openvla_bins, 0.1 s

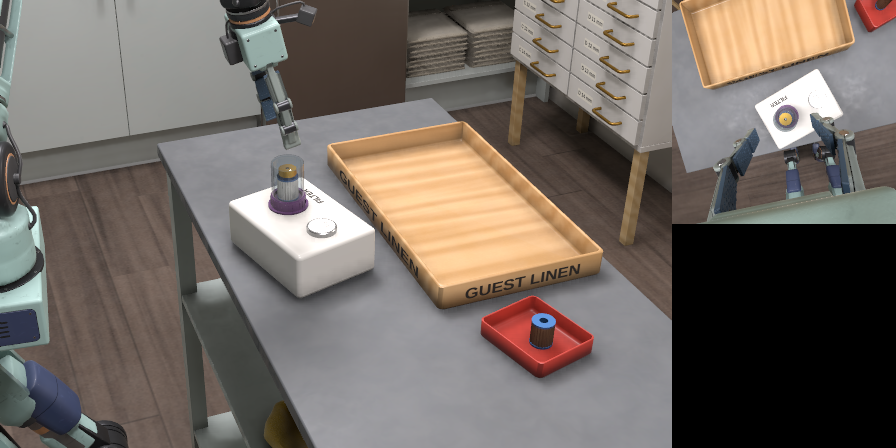R -87 -157 1656, 20 78 59, 35 51 -79, 90. Base. Camera 974, 0 -85 -53

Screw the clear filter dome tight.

123 125 123 132 132 122 166 128 128 128
